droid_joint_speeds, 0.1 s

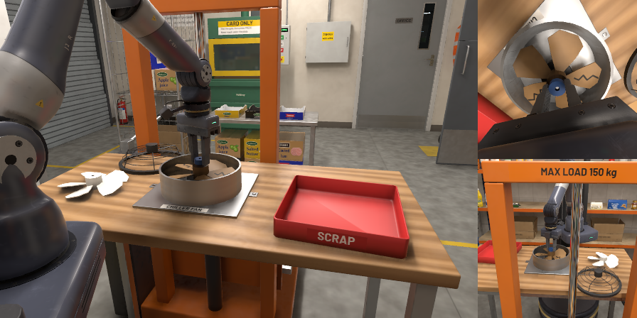R joints 44 39 88 0 52 4, 389 -317 93, 1 0 -100, 75 66 1, 30. Torso joints 545. Base. Camera -437 -262 373, 93 -18 -33, -20 -98 -2

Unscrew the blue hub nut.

[0.00, -0.03, 0.03, 0.00, -0.05, -1.99, 0.99, 0.000, 0.000, 0.000, 0.00]
